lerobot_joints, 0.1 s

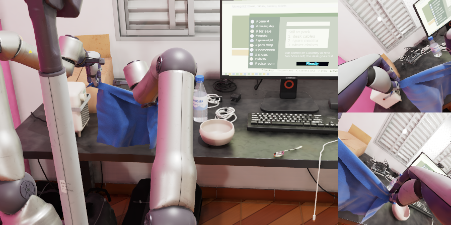R joints -33 44 100 -111 36 117, 635 86 986, 35 3 -94, 93 8 35, 0, tips 17 43 137, 23 57 138, 5 56 139, -12 53 133. L joints -4 12 118 -108 26 102, 587 278 1053, 29 7 -95, -93 -21 -30, 0, tips 15 -41 138, 23 -55 138, 5 -55 139, -12 -53 134. Camera -775 -554 1675, 83 35 -43, 36 -93 -5
{"right_j1.pos": -33.0, "right_j2.pos": 44.4, "right_j3.pos": 100.0, "right_j4.pos": -111.3, "right_j5.pos": 36.3, "right_j6.pos": 116.6, "right_grip.pos": 0, "right_thumb_x.pos": 16.8, "right_thumb_y.pos": 42.9, "right_thumb_z.pos": 137.2, "right_index_x.pos": 22.9, "right_index_y.pos": 57.3, "right_index_z.pos": 138.0, "right_middle_x.pos": 5.5, "right_middle_y.pos": 55.6, "right_middle_z.pos": 139.1, "right_ring_x.pos": -11.9, "right_ring_y.pos": 52.7, "right_ring_z.pos": 133.3, "left_j1.pos": -3.7, "left_j2.pos": 12.5, "left_j3.pos": 118.2, "left_j4.pos": -107.5, "left_j5.pos": 26.2, "left_j6.pos": 101.8, "left_grip.pos": 0, "left_thumb_x.pos": 15.3, "left_thumb_y.pos": -41.0, "left_thumb_z.pos": 137.9, "left_index_x.pos": 22.7, "left_index_y.pos": -54.8, "left_index_z.pos": 138.0, "left_middle_x.pos": 5.5, "left_middle_y.pos": -54.7, "left_middle_z.pos": 139.0, "left_ring_x.pos": -11.9, "left_ring_y.pos": -52.8, "left_ring_z.pos": 133.9}

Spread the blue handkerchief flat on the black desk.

{"right_j1.pos": -33.0, "right_j2.pos": 44.4, "right_j3.pos": 100.0, "right_j4.pos": -111.3, "right_j5.pos": 36.3, "right_j6.pos": 116.6, "right_grip.pos": 0, "right_thumb_x.pos": 20.5, "right_thumb_y.pos": 75.7, "right_thumb_z.pos": 122.2, "right_index_x.pos": 21.9, "right_index_y.pos": 38.8, "right_index_z.pos": 129.2, "right_middle_x.pos": 5.5, "right_middle_y.pos": 43.1, "right_middle_z.pos": 132.5, "right_ring_x.pos": -12.4, "right_ring_y.pos": 52.6, "right_ring_z.pos": 133.3, "left_j1.pos": -3.7, "left_j2.pos": 12.5, "left_j3.pos": 118.2, "left_j4.pos": -107.5, "left_j5.pos": 26.2, "left_j6.pos": 101.8, "left_grip.pos": 0, "left_thumb_x.pos": 20.7, "left_thumb_y.pos": -77.1, "left_thumb_z.pos": 121.9, "left_index_x.pos": 20.8, "left_index_y.pos": -33.8, "left_index_z.pos": 128.3, "left_middle_x.pos": 5.5, "left_middle_y.pos": -42.9, "left_middle_z.pos": 132.4, "left_ring_x.pos": -12.4, "left_ring_y.pos": -53.3, "left_ring_z.pos": 133.9}
